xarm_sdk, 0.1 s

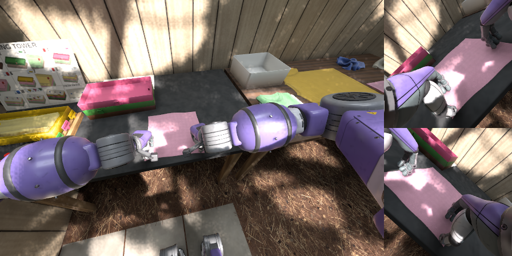R 439 -99 22, 1 -6 -100, 99 12 0, 40, tips 15 19 124, 21 74 125, 4 75 125, -13 75 122. L 452 102 23, 3 6 -100, -98 20 -1, 40, tips 15 -19 124, 21 -74 126, 4 -75 125, -13 -75 122. Base. Camera 169 -16 481, 61 -13 -78, -21 -98 0
right.set_servo_cartesian([439.4, -98.5, 21.6, 179.8, 3.7, 96.6])
right.set_gripper_position(355)
right.move_thumb(15.3, 19.3, 124.0)
right.move_index(21.2, 74.3, 125.2)
right.move_middle(4.0, 74.6, 125.3)
right.move_ring(-12.7, 74.9, 121.7)
left.set_servo_cartesian([451.9, 101.7, 22.7, -179.3, 3.6, -101.5])
left.set_gripper_position(355)
left.move_thumb(15.1, -19.3, 124.4)
left.move_index(21.1, -74.1, 125.6)
left.move_middle(4.1, -74.7, 125.3)
left.move_ring(-12.6, -74.8, 121.6)
base.move(0.0, 0.0, 0.0)

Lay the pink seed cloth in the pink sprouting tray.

right.set_servo_cartesian([438.2, -99.3, 21.6, 179.8, 3.7, 96.6])
right.move_thumb(15.3, 19.4, 124.0)
right.move_index(21.1, 73.8, 125.1)
right.move_middle(4.0, 74.7, 125.2)
right.move_ring(-12.5, 74.7, 121.6)
left.set_servo_cartesian([451.2, 101.8, 22.4, -179.3, 3.6, -101.5])
left.set_gripper_position(350)
left.move_thumb(15.1, -19.9, 124.6)
left.move_index(21.1, -74.3, 125.6)
left.move_middle(4.2, -74.8, 125.1)
left.move_ring(-12.5, -74.9, 121.4)
base.move(-0.1, 0.0, 0.0)
